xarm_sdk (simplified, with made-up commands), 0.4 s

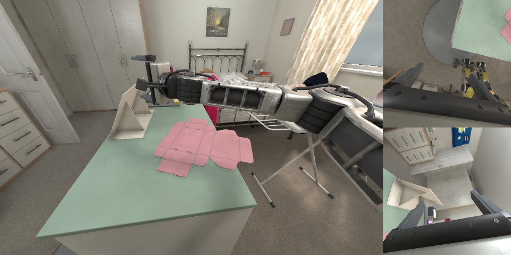R 591 93 371, 71 70 1, -2 1 100, 110. L 318 445 412, 0 0 -100, 0 -100 0, 110. Base. Head -8 32. Camera 128 -12 458, 84 -12 -53, -14 -99 0
right.set_servo_cartesian([590.8, 92.6, 371.0, 89.6, 1.2, 134.7])
right.set_gripper_position(850)
left.set_servo_cartesian([318.3, 444.5, 411.9, 179.9, 0.0, 0.0])
left.set_gripper_position(850)
base.move(0.0, 0.0, 0.0)
head.move(-8.0, 32.1)

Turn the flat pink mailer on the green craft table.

right.set_servo_cartesian([647.4, -9.0, 261.6, 117.6, -40.0, 92.5])
left.set_servo_cartesian([318.5, 444.3, 412.1, 180.0, 0.0, 0.0])
base.move(0.1, 0.0, 0.0)
